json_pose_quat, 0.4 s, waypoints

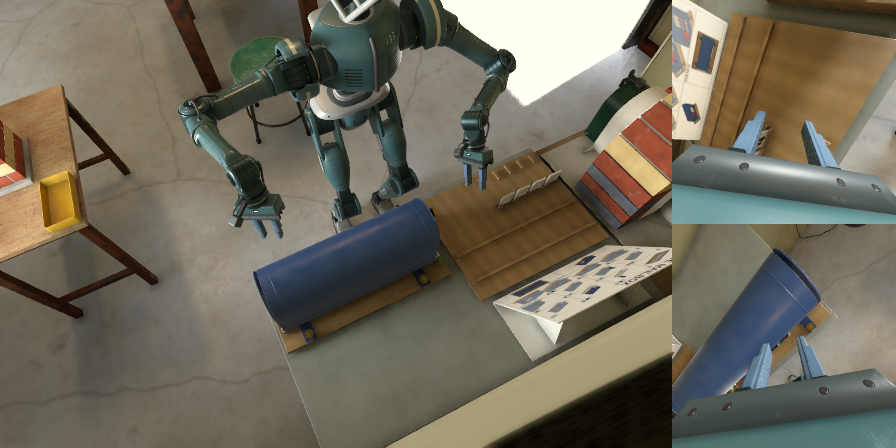R 473 -473 1067, 29 0 -96, -53 -83 -16, 36. L 486 189 859, 55 -13 -83, -83 -17 -52, 52. Base. Camera 1036 -450 2023, -47 13 -87, 41 91 -9
{"right": {"position": [0.473, -0.473, 1.067], "rotation": [0.040, -0.948, 0.285, -0.139], "gripper": 0.036}, "left": {"position": [0.486, 0.189, 0.859], "rotation": [0.136, -0.719, 0.629, -0.261], "gripper": 0.052}, "base": [0.000, 0.000, 0.000]}

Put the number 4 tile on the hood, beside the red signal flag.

{"left": {"position": [0.544, 0.280, 0.855], "rotation": [0.070, -0.835, 0.536, -0.104]}}
